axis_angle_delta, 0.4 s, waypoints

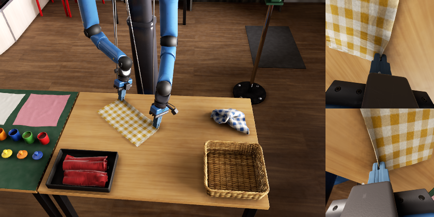R 298 -28 23, 25 -16 -96, 80 -52 29, 3. L 460 222 23, 25 -15 -95, -80 52 -30, 2. Base. Camera 1403 510 1156, -67 -18 -72, -22 97 -3

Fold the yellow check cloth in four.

right position: 0.0 0.0 0.5; gripper: 2.5
left position: 0.0 0.0 0.5; rotation: 0.49 -0.05 -0.87 0.1; gripper: 2.4
base: 0.0 0.0 0.0
